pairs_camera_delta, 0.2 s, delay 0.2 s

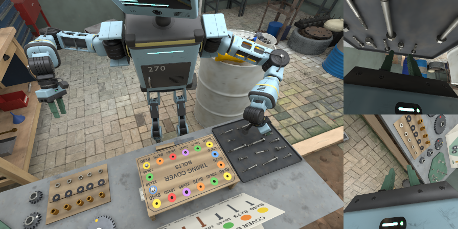R -501 -5 764, 7 90 42, -8 43 -90, 33. L 513 84 928, 64 40 66, -17 -76 62, 36. Base. Camera 838, -2 -64 -77

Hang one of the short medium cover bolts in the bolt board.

R: position x=+0 y=+0 z=+0 | L: position x=+5 y=+13 z=+13 rotation rx=-0.5 ry=-0.9 rz=-1.2 | base forward=+0 left=+0 turn_left=+0.0
